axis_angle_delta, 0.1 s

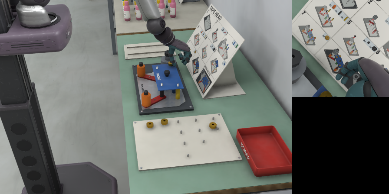R 593 144 93, 0 0 -100, 96 27 0, 33, tips 13 25 124, 24 73 125, 6 74 126, -10 40 66, -21 39 60. Base. Camera 331 -1174 845, 7 82 -57, 99 -10 -3

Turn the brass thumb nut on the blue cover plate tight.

position: -2.0 1.2 -0.1; rotation: -0.19 0.03 0.98 0.1; gripper: 3.9; thumb: -0.1 -0.6 0.1; index: 0.0 0.0 0.0; ring: 0.0 0.0 -0.1; little: 0.0 0.0 0.0
base: 0.0 0.0 0.0
